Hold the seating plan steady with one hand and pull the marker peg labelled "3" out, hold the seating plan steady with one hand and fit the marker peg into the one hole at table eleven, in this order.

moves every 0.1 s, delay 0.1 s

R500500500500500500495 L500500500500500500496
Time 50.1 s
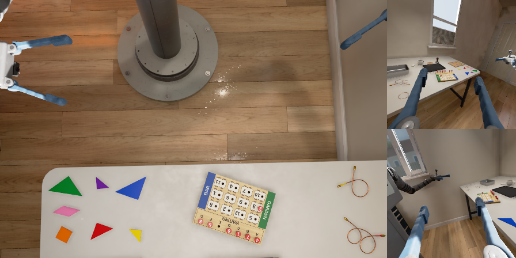C584 R431688306599507493492508401124e367728382 L597683306435508425425500566124e604696428

R504500497500500501500 L498500497
R509500491500501502485 L494501491501499499488
R518501483501502504500 L489501483503499498500
R526502475501503505481 L484502474505498497477
R536504466502505507500 L479504465506498496500
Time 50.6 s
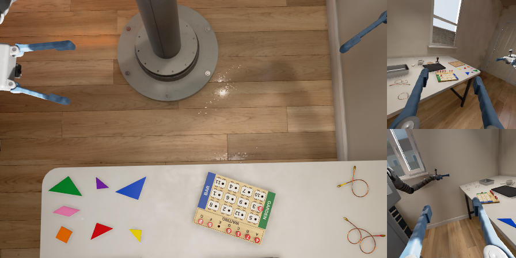C584 R433688304599509492491508401109e367728379 L596683304435509425424500565112e604696427

R545506457502506509484e514500455 L474507457507497495488
R551508451502507511500e518499448 L470510452508496494500
R555509448502508511484e522497445 L469512449509496493488
R556511447502508512500e524494445 L468514448509496493500
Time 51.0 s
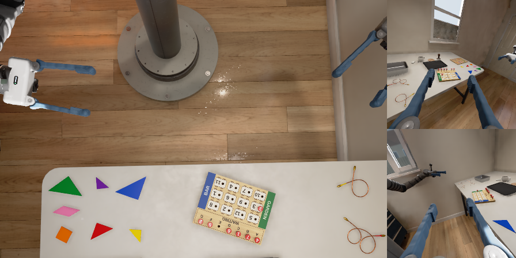C584 R444689294598516489487509401079e370728366 L590685294437516424423499564089e607693419

R556513446502508512484e526492446 L469515447509496493488
R555515446502508512500e529490447 L468517448509496493500
R555516447502508512484e532489449 L469519448509495493488
R555518447502508512500e536487452 L469521449509495493500
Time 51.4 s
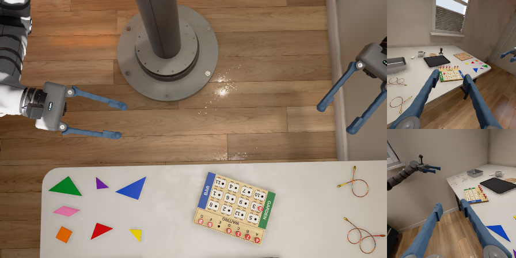C584 R461693278594528482479510403048e378725349 L580689278441528425421498561065e609691406

R555519448502508512484e539486454 L469523449509495493488
R555521448502509512500 L469525449509496493500
R554523448502509512488 L469527450509496493489
R554525449502508512500 L470529451509496493500
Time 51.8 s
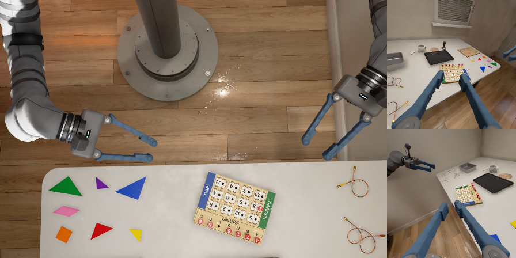C584 R480699260588541476470509405018e389721334 L569696260447541426418498557042e606691389

R554528449502508512495e537474460 L470531452509495493497
R553530451502508512500e531468459 L471534453510495493500
R552533451502508512500e530464460 L472536454510496493500
R550537453502508512500e532461462 L473539456510496493500
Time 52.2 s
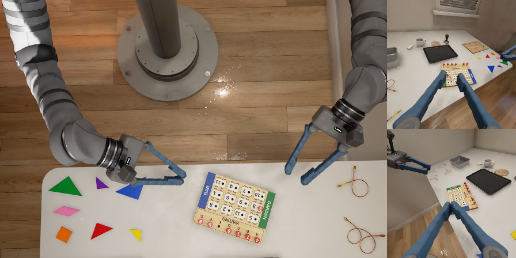C584 R497707244580553471462507408000e401714321 L560706245453551428416498554028e599691373

R548540454502508512500e537460465 L474542458509496493500
R544542458502508511500e540462471 L477543463509496494500
R538543463501507510500e542466477 L480542468508496494500
R530541470501506509500e540472485 L484539475507496495500
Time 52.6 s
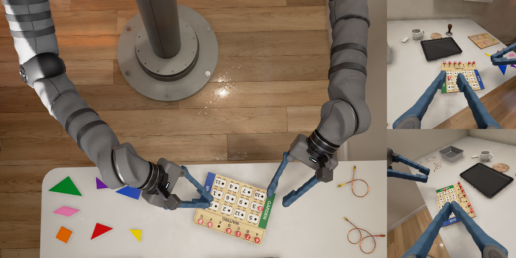C584 R511717231571562467455505411000e412701310 L553716233458560432414499551028e589690358

R524539478501505508500e535478490 L488536481506497495500
R516533485501505507500e528484494 L492531487505497496500
R510528491 L495525492504498497500
R505521495500503503500 L498517496
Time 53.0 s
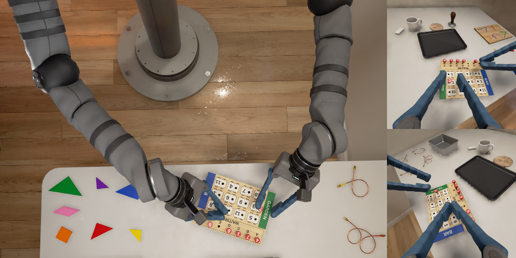C584 R521731222562569464449501414000e423694306 L548730225464568436412499548028e581690350

R503514497 L499512498
R501508499500501501500
hold
R500501500
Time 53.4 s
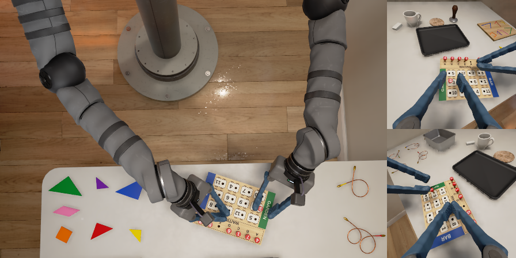C584 R522736220560571463447500415000e426693306 L547734224466570437412500547028e578691348

hold
hold
R500501500 L499501500
R500507500 L498505498
R500514500 L497510497
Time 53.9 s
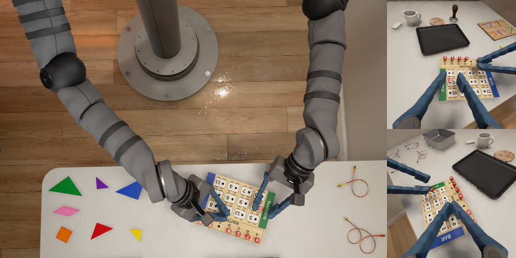C584 R522737220559571463447500415000e427693306 L547734224466570437412500547028e578691348

R500520500 L497515496
R500521500 L498517497
R500519500 L499516498
R500517501 L499513499
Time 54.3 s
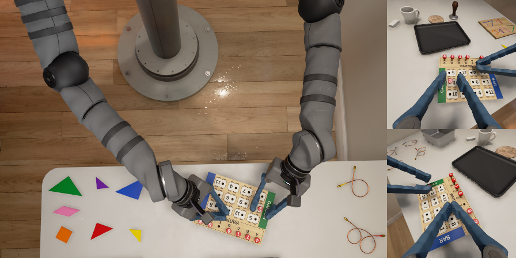C584 R522742220560571463447500415000e428694307 L546738223466570437412500547028e576692347

R500514500 L499510499
R500512500
R500509500
L501502500
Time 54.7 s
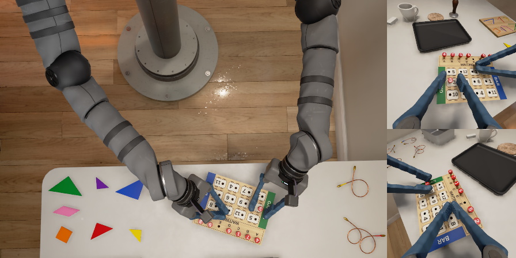C584 R522745220560571463447500415000e429695308 L546741222466570437412500547028e574693347

hold
L501501500500500499478
hold
L500501499
hold
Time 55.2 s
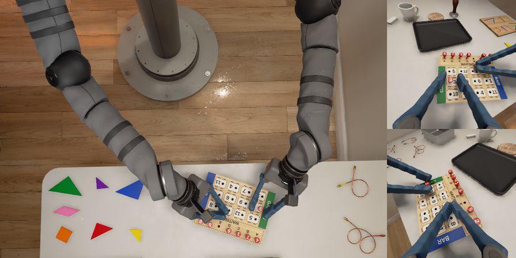C584 R522745220560571463447500415000e429695308 L546742222467570437412500547024e575693347

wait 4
L500499500
L500497500
L500494500
L500490500
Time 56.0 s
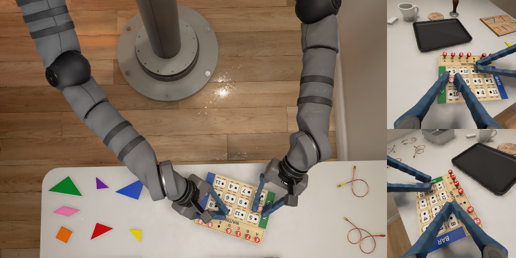C584 R522745220560571463447500415000e429695308 L546742222467570437412501547012e575693347

L500486500
L499482500
R499507500 L494482503
R499505500 L488485508e506502505
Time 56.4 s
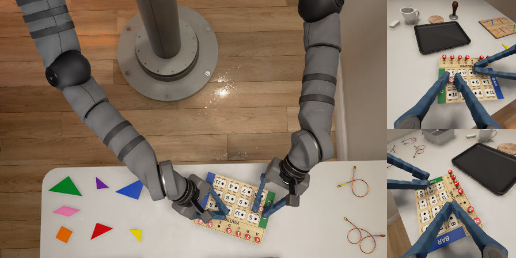C584 R522745220560571463447500415000e429695308 L546738223467570436412501547012e576692347

L476488516
L464492525
L455496530
L451500532
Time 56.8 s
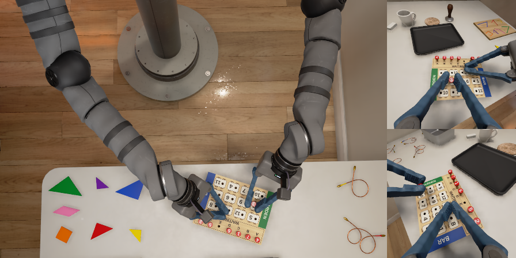C584 R522745220560571463447500415000e429695308 L538734228467570436411501547012e578693350

L455502530
L460505526
L471508520
L480511513
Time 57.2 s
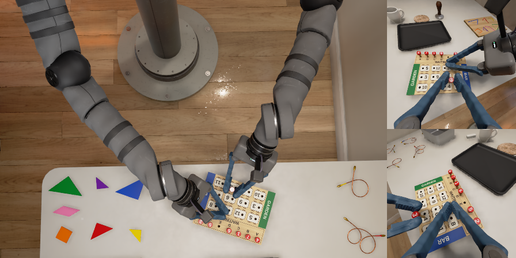C584 R522745220560571463447500415000e429695308 L525734237467570436411501546012e579698354

L489511507
L494508503
hold
hold
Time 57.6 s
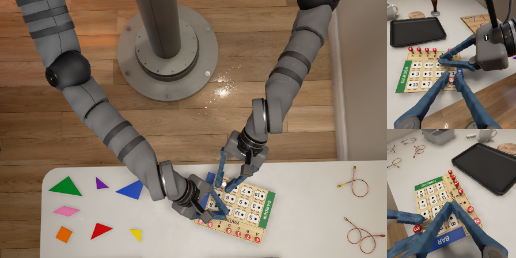C584 R522745220560571463447500415000e429695308 L521737239467570437412501547012e578700356

L500501500
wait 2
L500502500
L500503499
L500505499
L500506499
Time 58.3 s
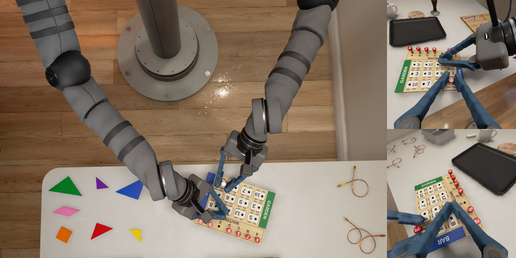C584 R522745220560571463447500415000e429695308 L521738239467570437412500547012e578700356

L500505500
L500504500
L500503500
hold
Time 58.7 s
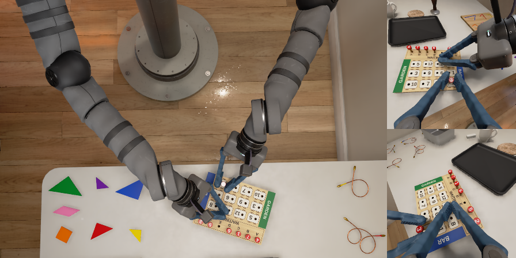C584 R522745220560571463447500415000e429695308 L521739239467570437412500547012e578701356

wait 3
L500501500
hold
L500503500
L500505500
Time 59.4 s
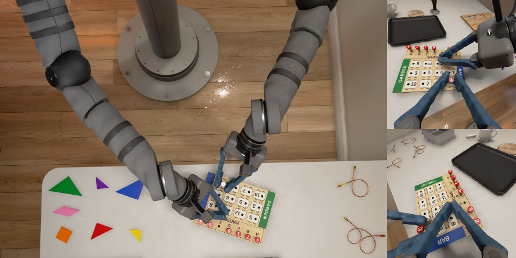C584 R522745220560571463447500415000e429695308 L521740239467570436412501547012e578701356

L500507500
L500507500
L500508500
L500508500
